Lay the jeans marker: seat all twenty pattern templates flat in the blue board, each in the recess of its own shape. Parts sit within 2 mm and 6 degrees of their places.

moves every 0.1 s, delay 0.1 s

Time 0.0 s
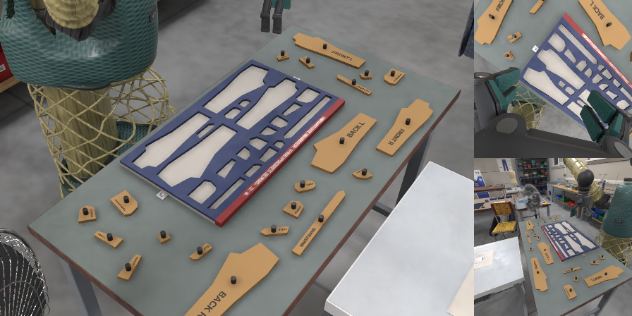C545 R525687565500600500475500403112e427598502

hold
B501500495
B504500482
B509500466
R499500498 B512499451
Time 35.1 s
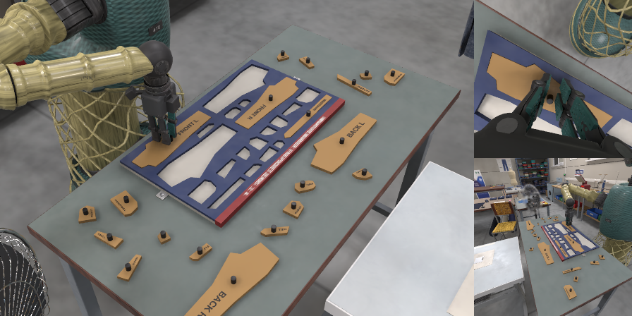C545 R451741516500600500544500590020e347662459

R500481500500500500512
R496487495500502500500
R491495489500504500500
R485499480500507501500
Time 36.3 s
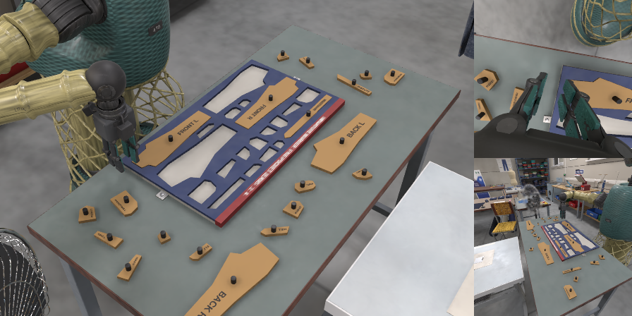C545 R428735484501600501573499569032e309697472

R468500456499515501500e478529520
R471502462499513501500
R476505468499511501500
R483509476499508501500
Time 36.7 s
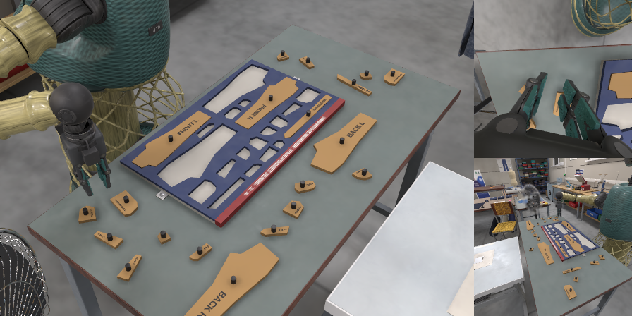C545 R414735466501600501586499552032e299711482

R489511484499505501500
R495507492
R499502498
hold
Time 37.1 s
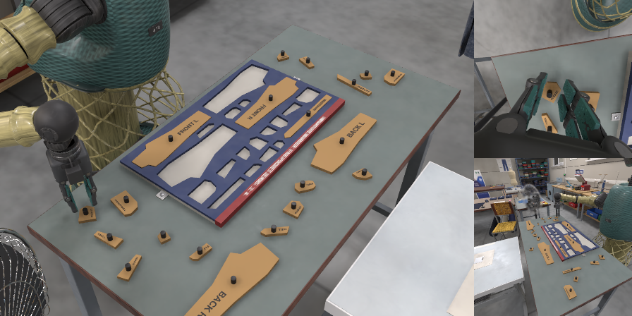C545 R408739459500600501590499544032e296715485

hold
R500500501
hold
R500502500
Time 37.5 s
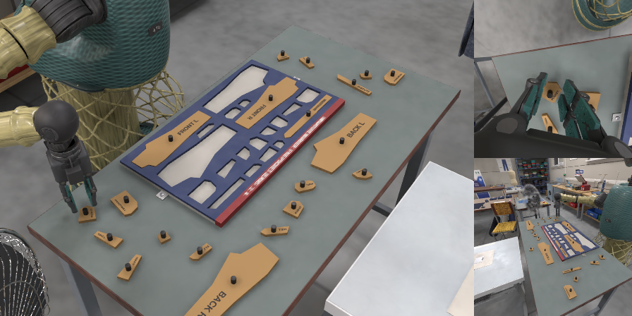C545 R408739459500600500590500545032e296715485

R500507500
R500510499
R500509499
R501507500
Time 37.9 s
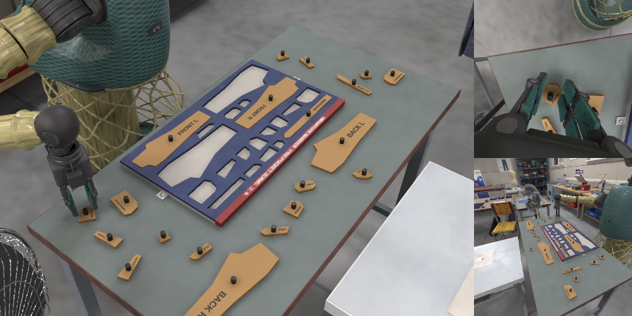C545 R408743458500600500590500544032e295716486

R501504501
R500502501
hold
hold
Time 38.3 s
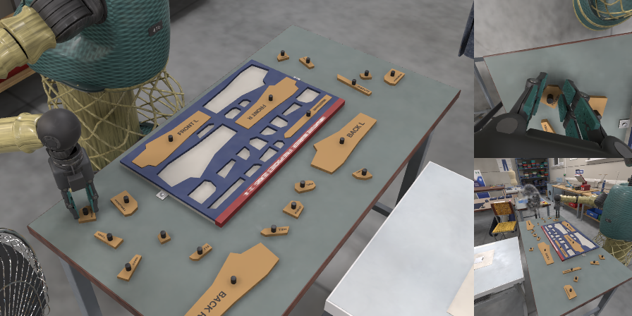C545 R408744458500600500590500545032e295716486

R501500500500501500490
R501500500500501500490
R500500500500500500472
hold
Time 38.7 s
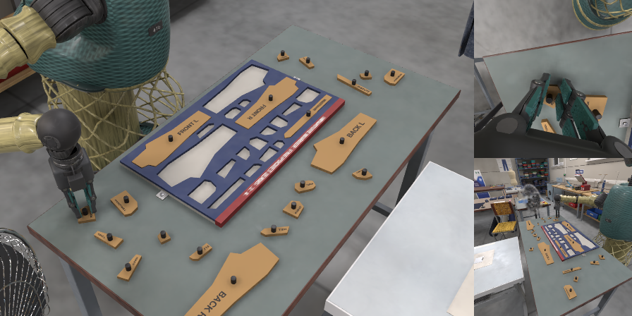C545 R408744458500600500590500544019e295716486

hold
hold
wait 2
R500495501
R500490501
